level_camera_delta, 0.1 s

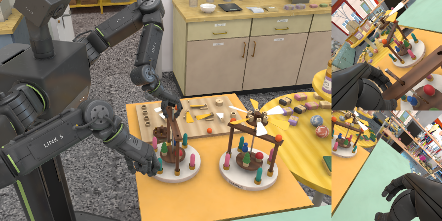R -64 575 587, 0 100 0, 100 0 -9, 30, tips 12 18 104, 20 61 105, 6 60 105, -8 34 55, -18 33 50. L 17 693 1005, 2 100 -1, -98 1 -19, 21, tips 12 -23 104, 20 -57 105, 5 -57 105, -9 -36 47, -19 -35 43. Base. Camera 909, 0 56 83, 100 1 0

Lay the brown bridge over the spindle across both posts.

R500500500500500500501t500500500i500499500m500500500r500500499l501500499 L499506500497500499485t502483495i499509498m499508497r500500500l500500500 B500500500
